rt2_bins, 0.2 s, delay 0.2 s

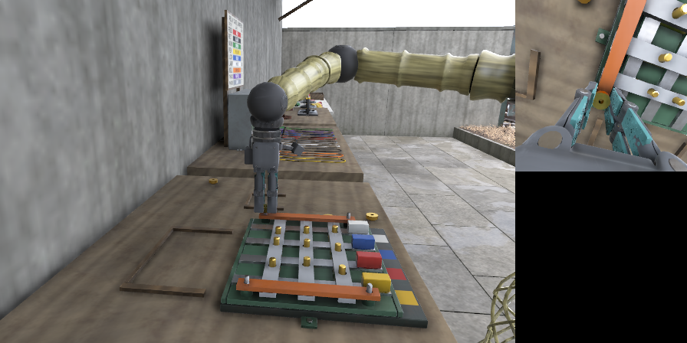R 779 -161 73, 0 0 -100, 22 98 0, 25. Base. Camera 907 664 373, -13 -96 -26, -99 13 1

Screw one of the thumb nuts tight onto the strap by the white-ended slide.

0 128 128 128 128 128 50 255 128 128 128
